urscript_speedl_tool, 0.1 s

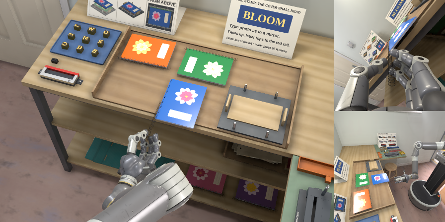R -85 1284 819, 31 0 95, 52 84 -17, 14, tips 0 -16 176, 30 9 176, 0 21 178, -30 10 176. Base. Camera 1303, -1 81 59, 100 1 0

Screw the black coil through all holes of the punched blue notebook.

speedl(in_tool([-0.002, -0.002, 0.005, 0.00, 0.01, -1.62]), a=5)
rq_move(203)
set_thumb([0.000, 0.000, 0.000])
set_index([0.000, 0.015, 0.010])
set_middle([0.000, -0.029, 0.000])
set_ring([0.000, 0.015, 0.010])
set_base([0.000, 0.000, 0.00])
